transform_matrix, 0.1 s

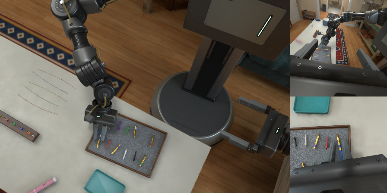R 591 -305 35, 56 13 -82, 22 -97 0, 18. L 473 76 375, -14 -97 -21, -99 16 -6, 110. Camera 826 -57 1033, -42 -14 -90, -41 91 5
right matrix: 0.799 0.223 0.558 0.591 0.181 -0.975 0.131 -0.305 0.573 -0.003 -0.820 0.035; gripper: 0.018
left matrix: -0.090 -0.985 -0.144 0.473 -0.201 0.160 -0.967 0.076 0.976 -0.058 -0.212 0.375; gripper: 0.110

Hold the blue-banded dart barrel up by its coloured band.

right matrix: 0.798 0.224 0.560 0.591 0.182 -0.975 0.131 -0.304 0.575 -0.003 -0.818 0.023
